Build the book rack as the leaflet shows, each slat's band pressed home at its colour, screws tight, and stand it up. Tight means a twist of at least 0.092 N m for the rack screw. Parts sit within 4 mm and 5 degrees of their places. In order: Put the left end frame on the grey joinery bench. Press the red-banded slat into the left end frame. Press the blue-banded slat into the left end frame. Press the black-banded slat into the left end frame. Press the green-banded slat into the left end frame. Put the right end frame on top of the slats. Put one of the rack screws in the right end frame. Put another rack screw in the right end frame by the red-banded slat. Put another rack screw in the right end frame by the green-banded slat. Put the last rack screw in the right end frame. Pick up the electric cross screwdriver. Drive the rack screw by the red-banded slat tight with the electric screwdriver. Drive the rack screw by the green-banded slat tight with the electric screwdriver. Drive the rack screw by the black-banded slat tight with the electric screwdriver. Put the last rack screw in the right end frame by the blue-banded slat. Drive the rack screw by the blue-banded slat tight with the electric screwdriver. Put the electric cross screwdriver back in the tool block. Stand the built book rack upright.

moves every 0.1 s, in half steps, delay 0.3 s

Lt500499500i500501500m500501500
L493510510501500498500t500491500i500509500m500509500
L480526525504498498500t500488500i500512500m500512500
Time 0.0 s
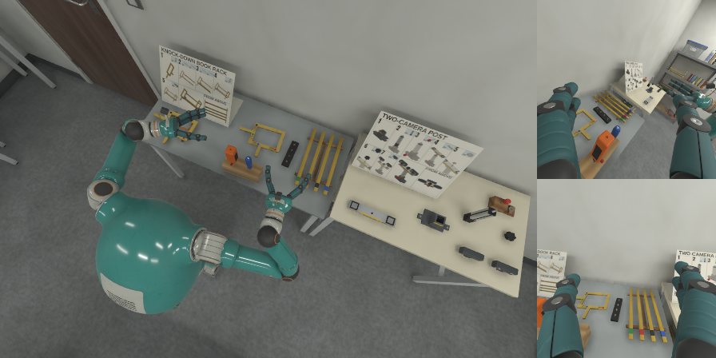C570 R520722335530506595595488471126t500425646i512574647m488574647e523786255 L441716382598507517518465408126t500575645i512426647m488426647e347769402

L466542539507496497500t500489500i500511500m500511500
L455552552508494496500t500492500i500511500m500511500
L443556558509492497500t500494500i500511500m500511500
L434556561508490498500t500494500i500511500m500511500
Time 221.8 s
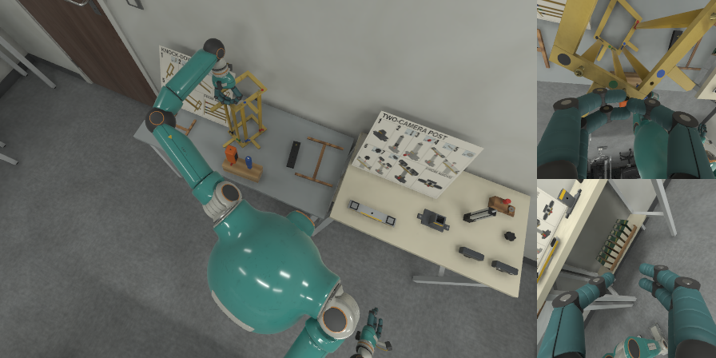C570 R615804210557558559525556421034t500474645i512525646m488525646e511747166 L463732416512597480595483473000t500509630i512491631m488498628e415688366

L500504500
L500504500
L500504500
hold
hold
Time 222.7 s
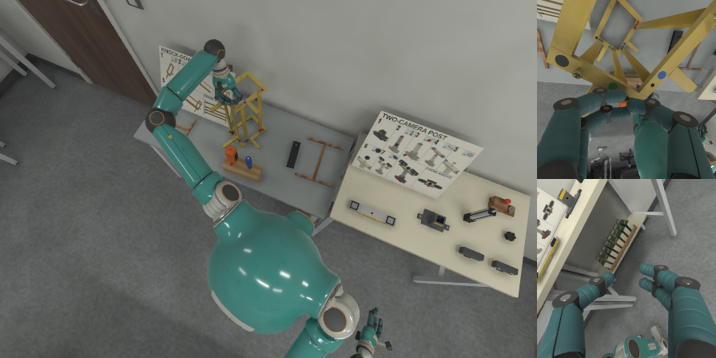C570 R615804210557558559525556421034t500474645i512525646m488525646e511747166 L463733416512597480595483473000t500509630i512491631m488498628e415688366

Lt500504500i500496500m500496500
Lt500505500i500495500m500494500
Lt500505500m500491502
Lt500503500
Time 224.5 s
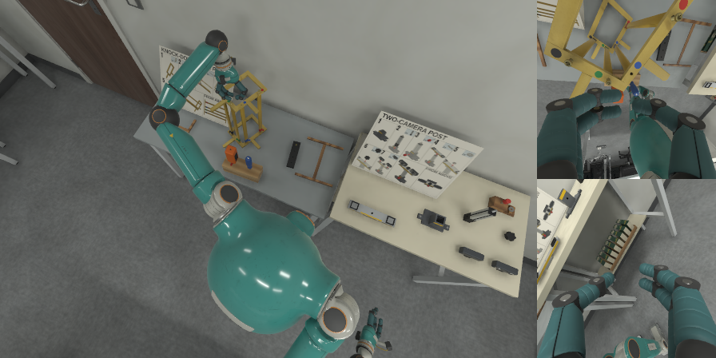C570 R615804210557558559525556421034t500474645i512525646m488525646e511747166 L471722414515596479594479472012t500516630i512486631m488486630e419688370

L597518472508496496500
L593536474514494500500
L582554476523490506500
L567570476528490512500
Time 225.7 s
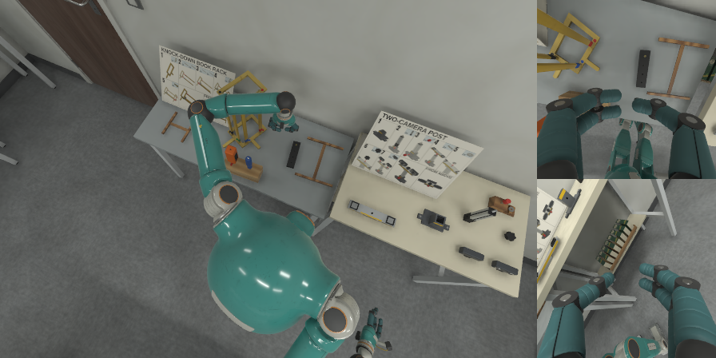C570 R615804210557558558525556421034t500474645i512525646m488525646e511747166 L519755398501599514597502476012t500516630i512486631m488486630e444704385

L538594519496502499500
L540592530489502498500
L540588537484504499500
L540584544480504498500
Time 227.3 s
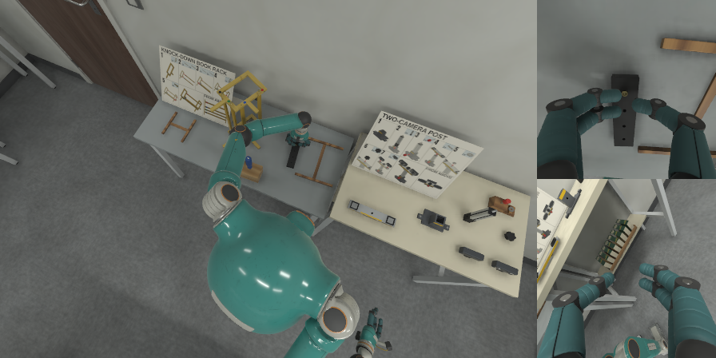C570 R615804210557558559525556421034t500474645i512525646m488525646e511747166 L540814411498600499596501471012t500516630i512486631m488486630e474740381

L497516498498500499500
L497518498
L499512502
L500506500
hold
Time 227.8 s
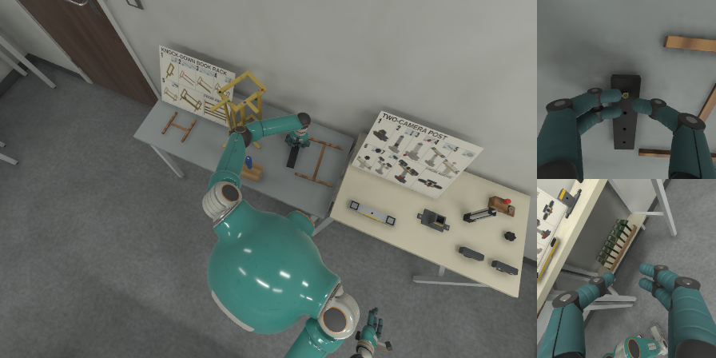C570 R615804210557558559525556421034t500474645i512525646m488525646e511747166 L539817411499600498596501471012t500516630i512486631m488486630e474741381

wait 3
L497500501
Le497494505
L498502499
hold
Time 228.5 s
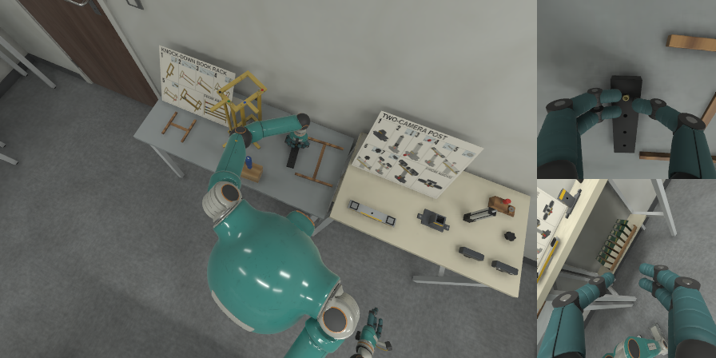C570 R615804210557558559525556421034t500474645i512525646m488525646e511747166 L539818411499600498596501471012t500516630i512486631m488486630e474742381

hold
L499500502
hold
hold
Lt500495499i500505499m500504500
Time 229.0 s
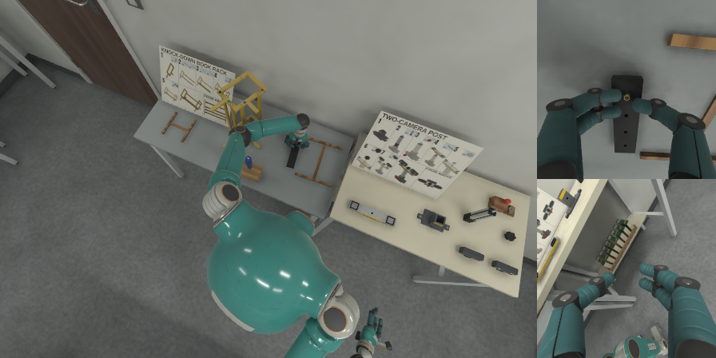C570 R615804210557558559525556421034t500474645i512525646m488525646e511747166 L539818411499600498596501471012t500516630i512486631m488486630e474742381

Lt500494499m500505500
Lt500495500i500505500
Lt500496500i500505500m500505500
Lt500502500i500500501m500505500
Lt500501499i500501499m500502500
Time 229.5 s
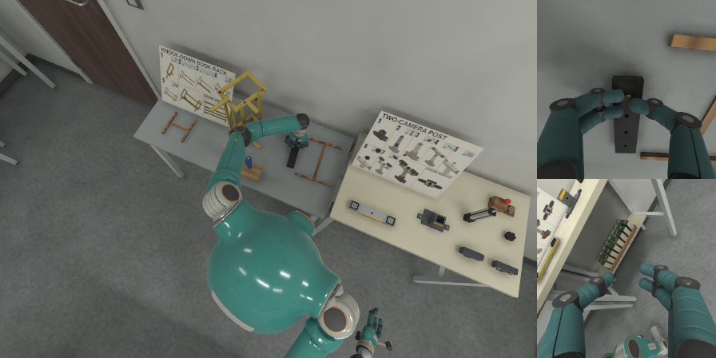C570 R615804210557558559525556421034t500474645i512525646m488525646e511747166 L539818411499600498596501471004t500511629i512490630m488490630e474742381

Lt500499498i500502498m500500499
Lt500496498i500503498m500500499
Lt500496499
hold
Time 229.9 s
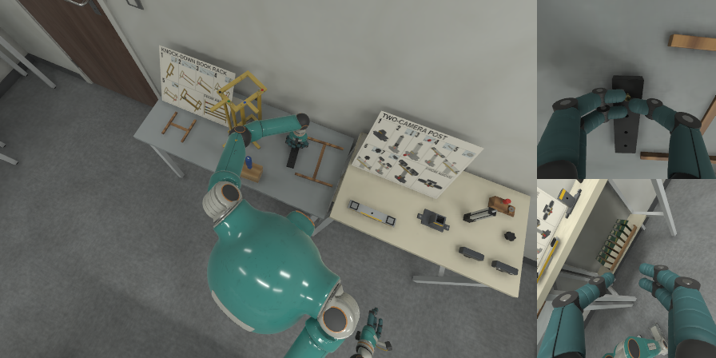C570 R615804210557558559525556421034t500474645i512525646m488525646e511747166 L539818411499600498596501471002t500511629i512491631m488494630e474742381

hold
Lt500497498i500504499m500501499
Lt500495497i500505498m500503499
L500498500
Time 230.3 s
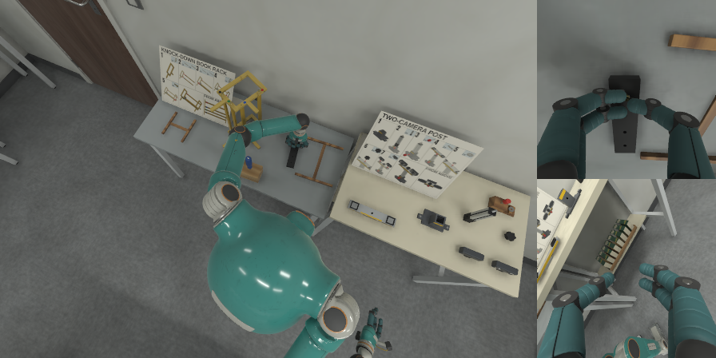C570 R615804210557558559525556421034t500474645i512525646m488525646e511747166 L539818411499600498596501471000t500510629i512492630m488494629e474742381

L500496500t500494496i500506498m500503499
L500494500
Lt500494496i500507497
L500498500t500493496
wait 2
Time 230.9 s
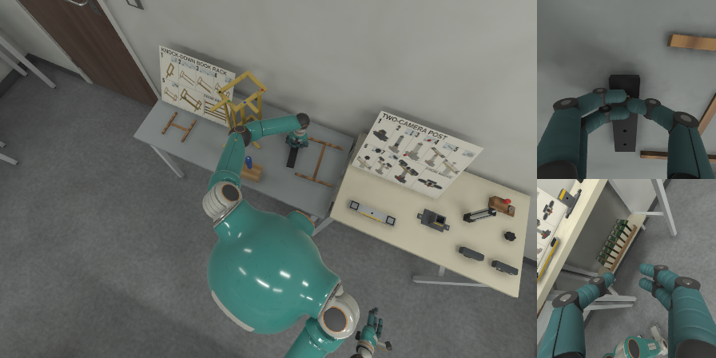C570 R615804210557558559525556421034t500474645i512525646m488525646e511747166 L539817411499600498596501471000t500509629i512492631m488497628e474741381

hold
L500486500
L500470500
L499456502
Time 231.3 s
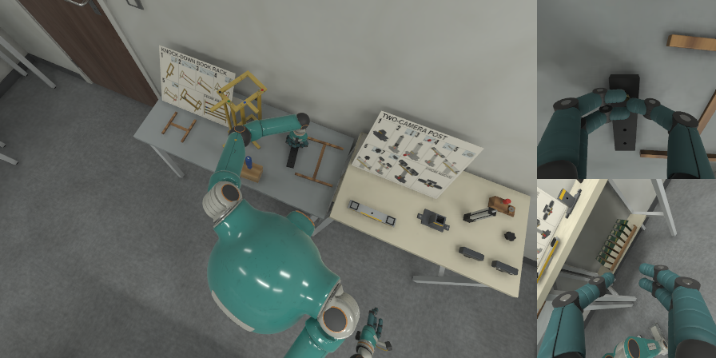C570 R615804210557558559525556421034t500474645i512525646m488525646e511747166 L539817411499600498596501471000t500509630i512491631m488497628e474741381

L498444503502502501500
L494424508507508505500
L489410512510512507500
L487402515512514508500e487444515
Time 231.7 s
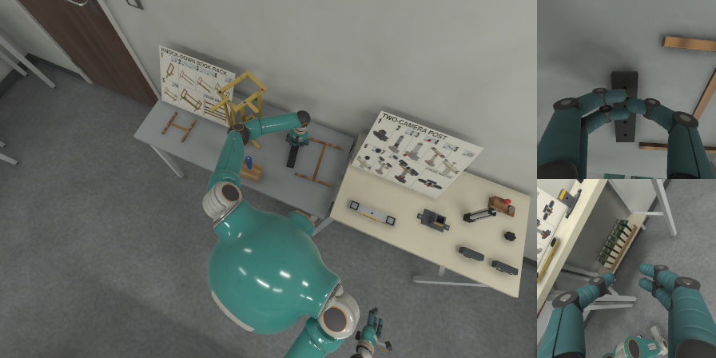C570 R615804210557558559525556421034t500474645i512525646m488525646e511747166 L538811411499600498596501471000t500509630i512491631m488497628e472739383

L486398517512516508500e488440514
L486398517512516508500e490444510
L486400517512516508500e493446507
L485398519512518508500
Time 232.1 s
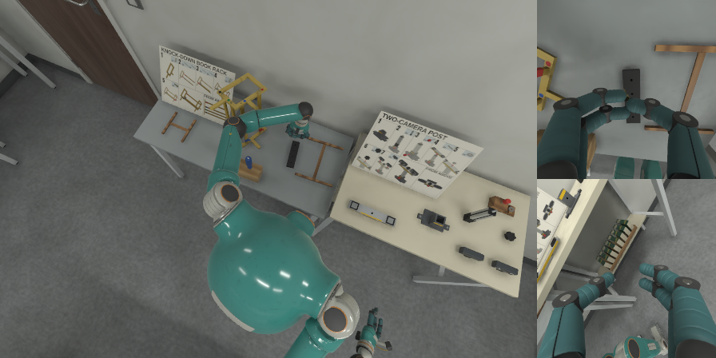C570 R615804210557558559525556421034t500474645i512525646m488525646e511747166 L537792414495600506593507463000t500509630i512491631m488497628e469729386

L484398520512518508500
L482400522512520508500
L480400522512522508500
L476400525510524510500e488444499
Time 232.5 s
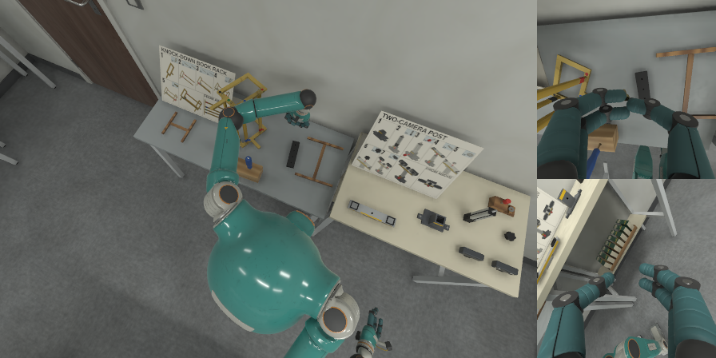C570 R615804210557558559525556421034t500474645i512525646m488525646e511747166 L533769418491598516587516453000t500509630i512491631m488497628e467716388

L470404523509526508500e476432496
L460408519504530505500e464436492
L449414514498532503500
L437430507493534503500
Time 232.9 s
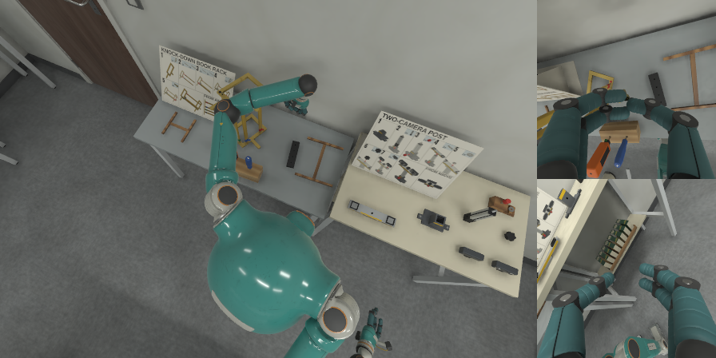C570 R615804210557558559525556421034t500474645i512525646m488525646e511747166 L528746423489596526576525441000t500509630i512491631m488497628e465705388

L427454501489534502500
L417468494484532499500
L410480489481530499500
L402486484481528499500
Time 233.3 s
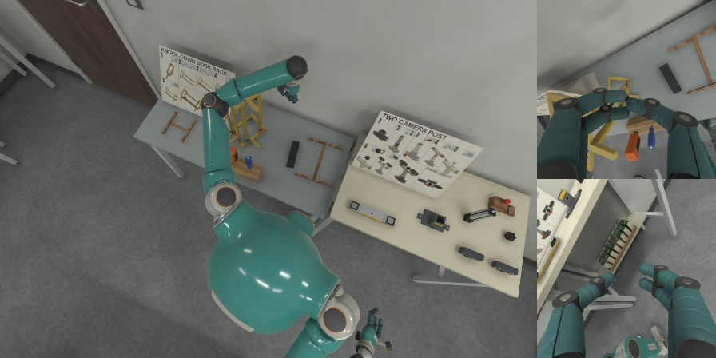C570 R615804210557558559525556421034t500474645i512525646m488525646e511747166 L517728426493596528559527424000t500509630i512491631m488497628e455694386

L398490479480524498500
L399490477480520501500
L404492478482518502500
L419502481484514501500
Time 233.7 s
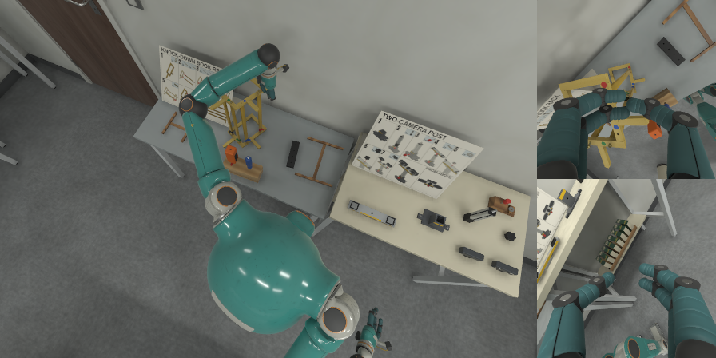C570 R615804210557558559525556421034t500474645i512525646m488525646e511747166 L498723423499599517539516409000t500509630i512491631m488497628e437691380

L438514484487510501500
L465528491492506502500
L488536496
L497526501
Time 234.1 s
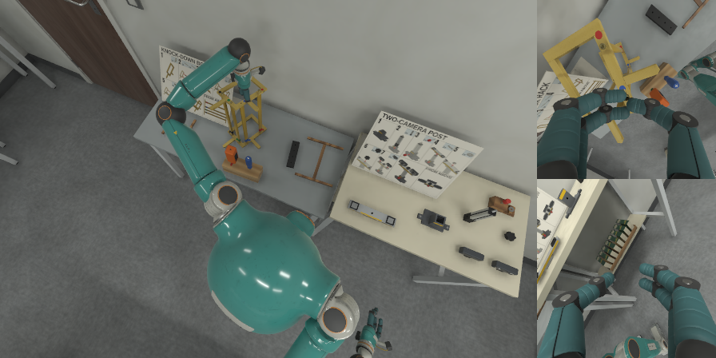C570 R615804210557558559525556421034t500474645i512525646m488525646e511747166 L477721418500600504526503404000t500509630i512491631m488497628e422687371

hold
hold
hold
hold
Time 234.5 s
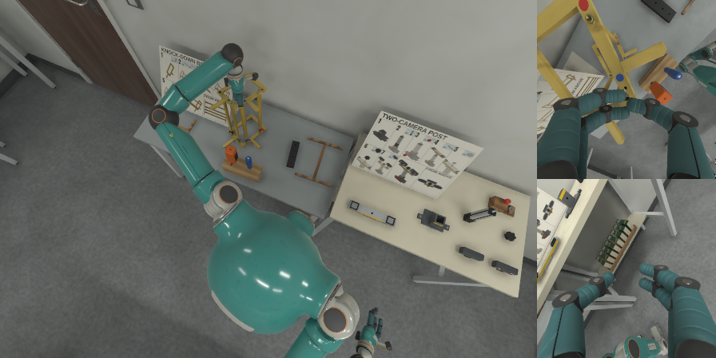C570 R615804210557558559525556421034t500474645i512525646m488525646e511747166 L472728416500600500523500403000t500509630i512491631m488497628e418687368

L502500501496500502500
L502500501492500504500
L502500501489500505500
L502500501488500506500
L502500501488500506500
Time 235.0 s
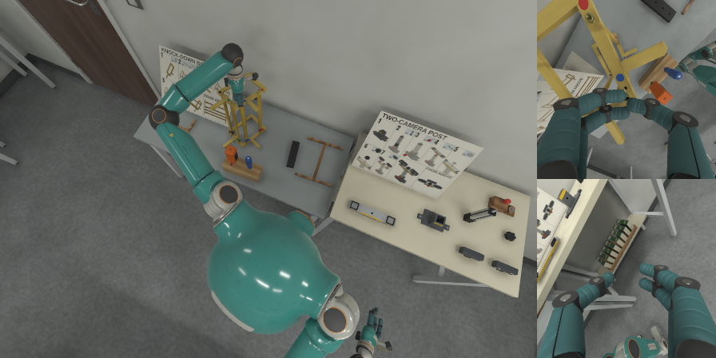C570 R615804210557558559525556421034t500474645i512525646m488525646e511747166 L472727416499600499524499403000t500509630i512491631m488497628e419687369

L502500501488500506500
L501500503490500508500t500493495i500507498m500501500
L501500503491500506500e521500515
L502500501489500505500e517488507
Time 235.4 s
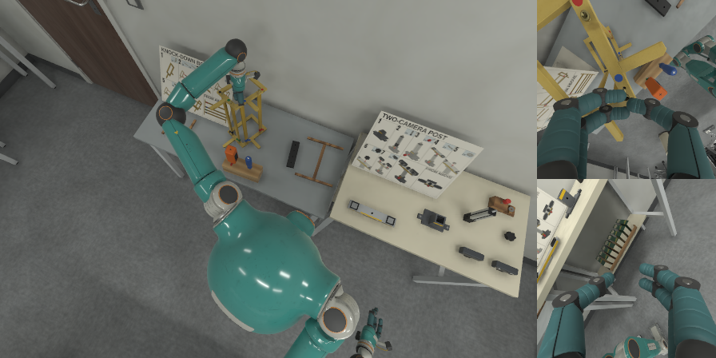C570 R615804210557558559525556421034t500474645i512525646m488525646e511747166 L473727416495599490524491403000t500509630i512491631m488497628e423690373

L502500501489500505500i500505497m500502499e520484509
L502502501491500506500t500496498i500504498m500503499e517482504
L502508501492500504500
hold
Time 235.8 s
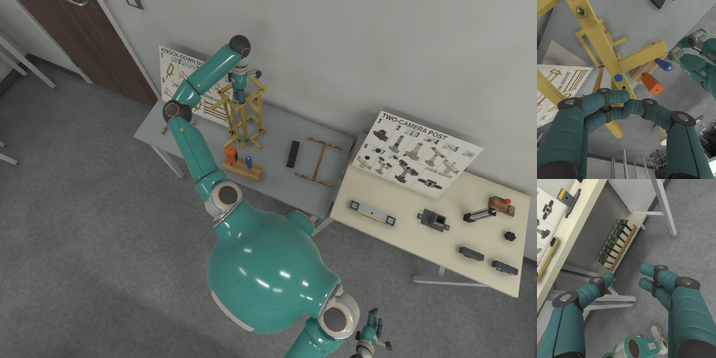C570 R615804210557558559525556421034t500474645i512525646m488525646e511747166 L473728417491598482524484404000t500505627i512496630m488497629e428690376

hold
hold
L500500500t500498499i500502499m500501500
Lt500500501i500499500m500499501
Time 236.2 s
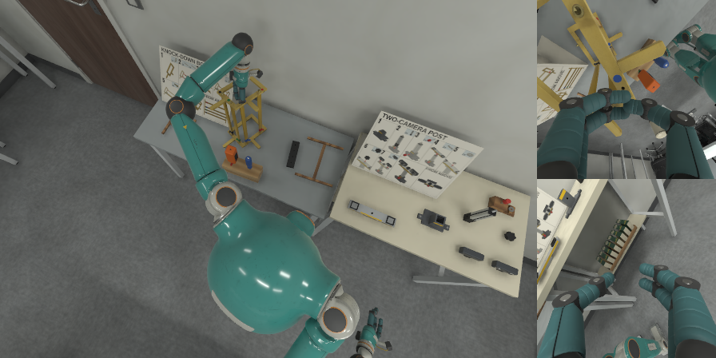C570 R615804210557558559525556421034t500474645i512525646m488525646e511747166 L473728417488596476525480405000t500505628i512497630m488497629e431688377

Li500499500
Li500501500m500500501
hold
Li500501499m500501500
